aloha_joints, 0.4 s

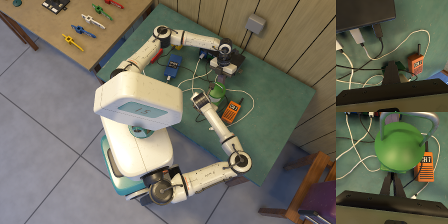R joints 87 5 -95 103 -113 78 71, 417 91 812, 30 17 -94, 49 -87 0, 10. L joints 79 38 -81 74 -74 82 60, 522 153 814, -14 -42 -90, 47 -83 31, 0. Torso joints 276. Base. Camera 80 -297 2095, 10 32 -94, 93 -37 -3
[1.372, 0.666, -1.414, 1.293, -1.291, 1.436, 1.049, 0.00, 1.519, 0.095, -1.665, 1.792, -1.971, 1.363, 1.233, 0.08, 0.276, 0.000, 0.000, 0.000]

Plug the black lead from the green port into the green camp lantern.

[1.372, 0.666, -1.413, 1.292, -1.291, 1.437, 1.049, 0.00, 1.521, 0.096, -1.664, 1.793, -1.968, 1.364, 1.233, 0.18, 0.276, 0.000, 0.000, 0.000]
